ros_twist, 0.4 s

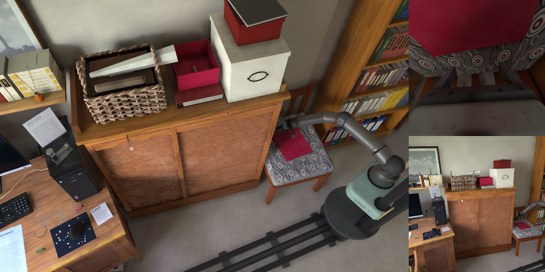R 769 14 525, 43 -19 -88, 41 91 0, 100. Base. Camera 57 1363 2602, 43 -33 -84, -63 -78 -2

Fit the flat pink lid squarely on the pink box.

twist: {linear: {x: 0.011, y: -0.009, z: -0.066}, angular: {x: 0.00, y: 0.00, z: 0.00}}
gripper: {position: 0.100}
cmd_vel: {linear: {x: 0.000, y: 0.000}, angular: {z: 0.000}}
